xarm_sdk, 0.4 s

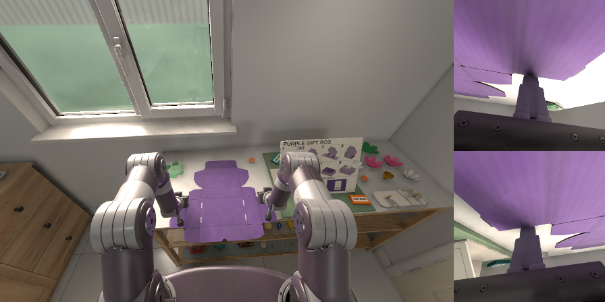R 532 -191 18, 65 5 -76, -7 100 0, 0. L 504 235 18, 65 5 -76, -7 100 0, 0. Base. Camera 26 1 825, 72 0 -69, 1 -100 0
right.set_servo_cartesian([532.1, -190.5, 18.2, 180.0, 40.6, -176.0])
right.set_gripper_position(0)
left.set_servo_cartesian([504.2, 235.4, 18.3, 179.8, 41.0, -175.9])
left.set_gripper_position(0)
base.move(0.0, 0.0, 0.0)

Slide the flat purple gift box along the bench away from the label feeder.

right.set_servo_cartesian([513.5, -191.3, 16.4, 180.0, 39.8, -175.9])
left.set_servo_cartesian([487.2, 234.5, 16.5, 179.8, 40.3, -175.9])
left.set_gripper_position(4)
base.move(0.0, -0.2, 0.0)
